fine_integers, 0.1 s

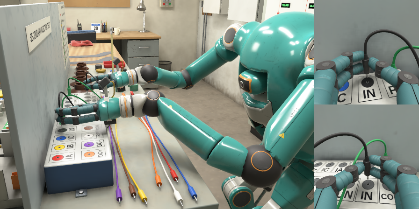R 677 -224 895, 99 12 -11, 12 -99 -1, 5, tips 0 -10 145, 12 11 147, -12 12 147. L 744 98 916, 99 -10 -8, -11 -99 -12, 4, tips 0 10 144, 12 -11 145, -12 -11 146. Base. Camera 667 805 1189, -22 -91 -34, -97 23 1
67672,-22364,89458,-22728,-1187,-20346,483,0,-1040,14481,1152,1145,14677,-1151,1162,14672,74393,9797,91587,-22844,2597,-21179,391,0,1036,14414,1152,-1053,14543,-1151,-1078,14582,0,0,0

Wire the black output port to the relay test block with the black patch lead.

67687,-22306,89249,-22765,-1169,-20283,0,0,2133,12395,1152,-1625,13215,-1151,-1564,13257,74386,9797,91430,-22891,2552,-21185,0,0,-1955,12476,1152,1376,13288,-1151,1450,13259,4,6,1
